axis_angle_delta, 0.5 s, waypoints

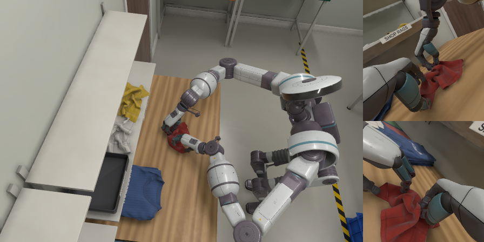R 778 -31 811, 1 0 -100, 82 57 1, 0, tips 22 51 151, 30 71 153, 6 70 153. L 707 73 816, 38 -15 -91, -85 33 -40, 54, tips 21 -21 153, 30 -96 154, 6 -96 155. Base. Camera 713 890 2194, 1 -59 -81, -99 -10 7

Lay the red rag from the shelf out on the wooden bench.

right position: 0.2 -0.1 1.5; thumb: 0.2 1.6 -0.6; index: -0.1 -1.3 -0.5; middle: 0.0 -0.4 -0.2
left position: 0.1 0.0 -0.4; rotation: 0.01 -0.42 -0.91 0.5; gripper: 6.2; thumb: -0.1 0.7 0.0; index: 0.0 0.0 0.0; middle: 0.0 0.2 0.0
base: 0.0 0.0 0.0
